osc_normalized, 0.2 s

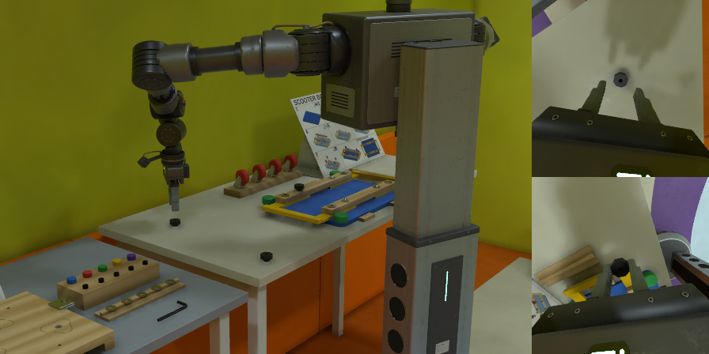R 398 -379 92, 0 0 -100, -99 -11 -1, 29. L 452 453 66, 0 0 -100, 95 -30 0, 50. Base. Camera -1431 1272 727, 83 -49 -28, -51 -86 0

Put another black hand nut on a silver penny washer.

[-0.056, 0.217, 0.038, 0.004, 0.007, 0.524, 0.58, 0.000, 0.000, 0.000, 0.000, 0.000, 0.000, 0.09, 0.000, 0.000, 0.000]
